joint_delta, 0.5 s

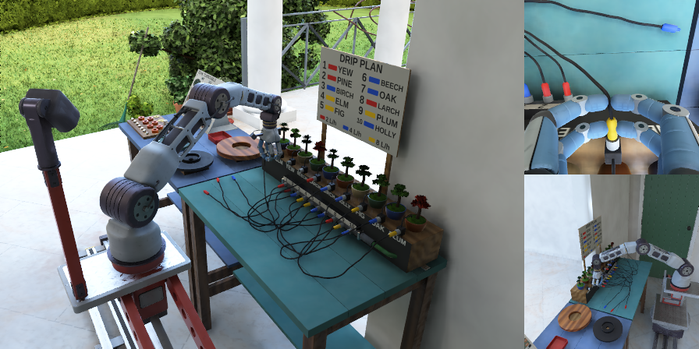R joints 69 55 56 0 68 -65, 550 -687 121, 0 -1 -100, 100 -6 0, 2, tips 19 -11 129, 18 7 129, -18 13 130, -18 -12 130. Torso joints 408. Base. Camera -831 299 915, 73 -50 -46, -56 -83 0

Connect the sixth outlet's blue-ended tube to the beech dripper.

R499497503500499501519t500491502i500511501m500506501r500494501 B500500500
